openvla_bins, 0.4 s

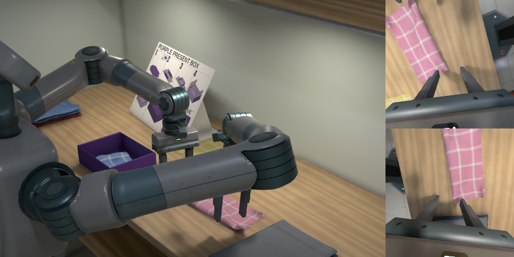R 100 229 1681, -6 90 42, 91 -12 39, 65. L -45 166 1838, 3 94 34, -91 17 -38, 65. Base. Camera 1754, -3 -91 -41

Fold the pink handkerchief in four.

128 128 128 123 172 146 129 126 125 134 138 169 141 129 128 128 128
